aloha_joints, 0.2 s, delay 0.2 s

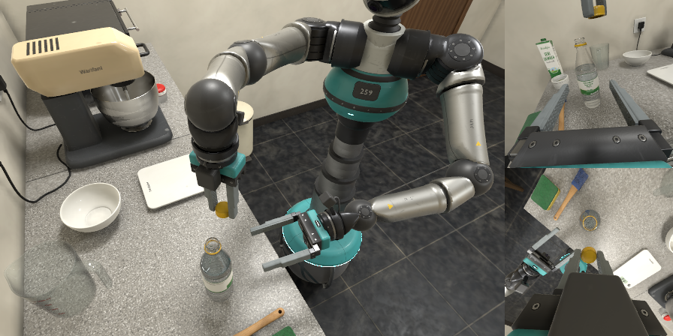R joints 100 22 -78 38 -96 106 -158, 551 -219 255, 0 1 -100, -11 -99 -1, 31. L joints 55 21 -77 83 -10 -5 -117, 540 -143 133, 57 -81 -12, -82 -57 -8, 80. Torso joints 285. Camera 861 -58 725, -65 -22 -72, -32 95 1
[0.959, 0.372, -1.350, 1.450, -0.172, -0.091, -2.035, 1.00, 1.741, 0.391, -1.367, 0.671, -1.678, 1.858, -2.753, 0.38, 0.285]

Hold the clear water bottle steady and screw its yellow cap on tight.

[0.927, 0.320, -1.314, 1.461, -0.153, -0.240, -2.008, 1.00, 1.740, 0.393, -1.366, 0.674, -1.678, 1.857, -2.752, 0.01, 0.285]
